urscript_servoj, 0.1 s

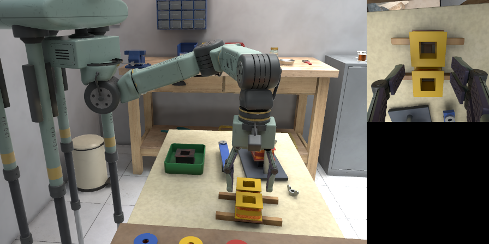R joints -28 108 89 88 72 92 14, 751 -162 75, 0 0 -100, -96 -27 0, 72. Torso joints 586. Base. Camera 886 -757 429, -42 84 -33, 90 44 -1
servoj([-0.4972, 1.8933, 1.5514, 1.5387, 1.2505, 1.6037, 0.2520])
rq_move(103)
set_torso([0.586])
set_base([0.000, 0.000, 0.0000])

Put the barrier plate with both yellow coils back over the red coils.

servoj([-0.5115, 1.8718, 1.5691, 1.5655, 1.2704, 1.5791, 0.2466])
set_base([0.000, 0.000, 0.0001])
